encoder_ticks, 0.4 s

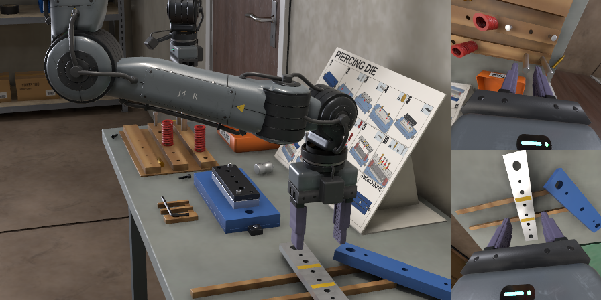R joints -6 1 19 89 -28 -82 101, 374 -344 95, 1 0 -100, 100 -4 1, 61. L joints 54 65 -102 92 -45 -15 112, 344 423 126, -1 -1 -100, -1 100 -1, 32. Torso joints 673. Base. Camera -58 -1219 605, 28 89 -35, 96 -29 1
1979,2064,2262,3058,1733,1110,3197,61,2667,2787,885,3090,1534,1878,3326,32,673,0,0,2048

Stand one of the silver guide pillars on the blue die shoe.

1979,2064,2263,3059,1733,1110,3197,61,2638,2756,882,3041,1566,1886,3310,32,673,0,0,2048
